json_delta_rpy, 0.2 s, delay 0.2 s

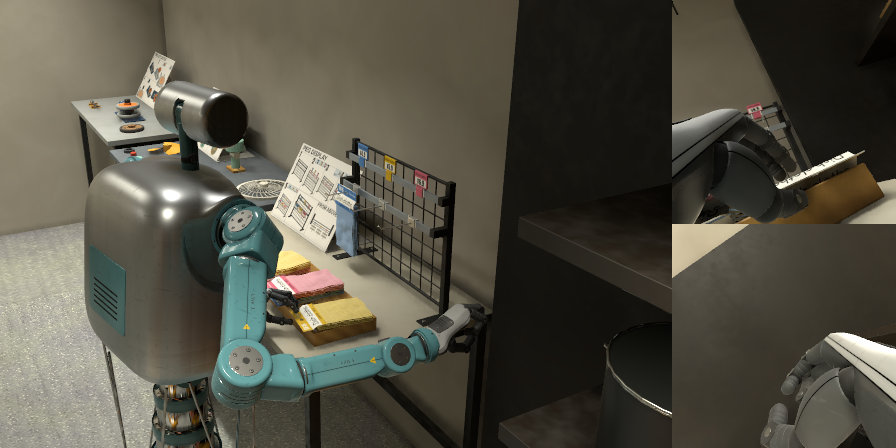R 379 -564 263, 81 -14 -57, 56 -10 82, 6, tips 18 32 107, 18 62 108, 6 43 74. L 363 49 54, 60 -69 -41, -45 15 -88, 21, tips 15 -29 125, 21 -64 125, 4 -65 125. Base. Camera -649 -1354 1005, 59 71 -37, 77 -64 0

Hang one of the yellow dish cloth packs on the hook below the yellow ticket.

{"left": {"position": {"x": 2.7, "y": -0.6, "z": 3.5}}}
